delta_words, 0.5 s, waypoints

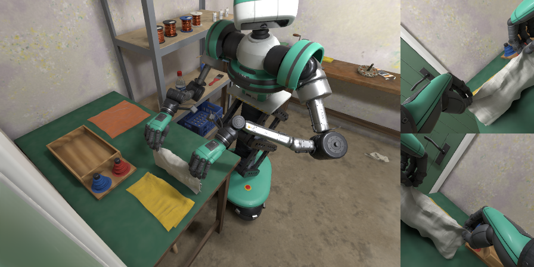R -176 586 552, -20 91 -37, -42 -42 -80, 0, tips 16 43 123, 21 57 125, 4 56 125, -13 51 122, -28 54 109. L -22 585 428, -31 90 -29, 68 43 59, 0, tips 16 -45 123, 21 -58 126, 4 -55 125, -12 -52 122, -28 -53 110. Base. Camera 1488, -1 68 73, 100 1 0

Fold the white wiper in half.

R right 17 down 29 away 22 tipaway 0t501510495i499491497m501497498r500501500l500500500 L right 17 down 30 away 22t501489496i500509497m500504498r500500500l500499500 B500500500
